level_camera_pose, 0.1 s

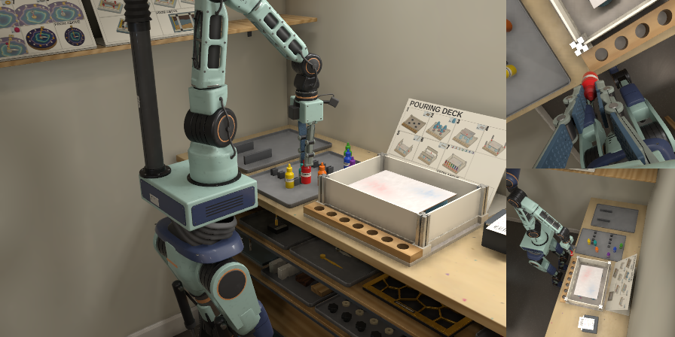R 134 595 1568, -1 100 1, 38 1 -92, 18. Base. Camera 1647, -1 37 93, 100 4 0
R533649642499600501538501408018 B500500500

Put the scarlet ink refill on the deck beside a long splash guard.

R541657638501600500539500408009
